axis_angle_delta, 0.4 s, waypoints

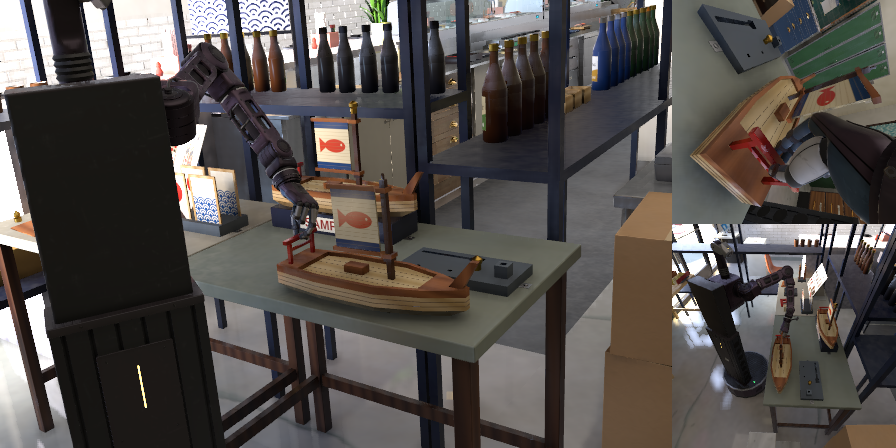R 111 -424 124, -19 30 -94, -87 -50 1, 8, tips 13 26 105, 20 46 106, 5 46 105, -8 36 47, -18 35 43. Base. Camera -1334 80 629, 88 -36 -30, -40 -91 -8

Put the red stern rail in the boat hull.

position: 0.0 0.0 -1.0; gripper: 0.0; thumb: 0.1 1.1 -0.3; index: -0.1 -0.6 -0.3; middle: -0.1 -0.4 -0.2; ring: 0.0 -0.1 0.1; little: 0.0 0.0 0.0
base: 0.0 0.0 0.0
